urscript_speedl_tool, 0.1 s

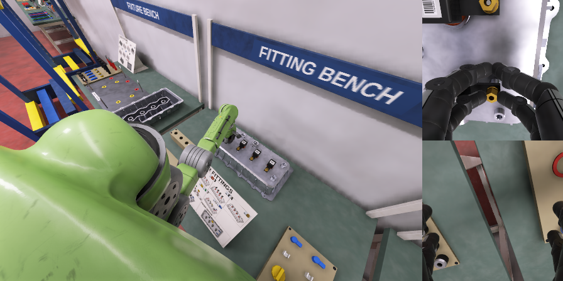R 460 642 -287, 0 100 0, -45 0 89, 126, tips 18 -74 147, 18 74 147, -18 74 147, -18 -74 147. L 107 711 539, 10 99 9, -74 14 -66, 0, tips 19 5 147, 18 -7 147, -18 -14 146, -18 13 146. Base. Head 38 53. Camera 810, 0 80 60, 100 0 0

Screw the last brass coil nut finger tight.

speedl(in_tool([0.000, 0.000, 0.000, 0.00, 0.00, 0.00]), a=5) # right
rq_move(0) # right
set_thumb([0.000, 0.000, 0.000]) # right
set_index([0.000, 0.000, 0.000]) # right
set_middle([0.000, 0.000, 0.000]) # right
set_ring([0.000, 0.000, 0.000]) # right
speedl(in_tool([-0.008, 0.037, 0.007, 0.04, -0.02, 2.17]), a=5) # left
rq_move(255) # left
set_thumb([0.000, -0.083, -0.062]) # left
set_index([0.000, 0.107, -0.102]) # left
set_middle([0.000, 0.114, -0.091]) # left
set_ring([0.000, -0.120, -0.093]) # left
set_base([0.000, 0.000, 0.00])
set_head([0.00, 0.00])
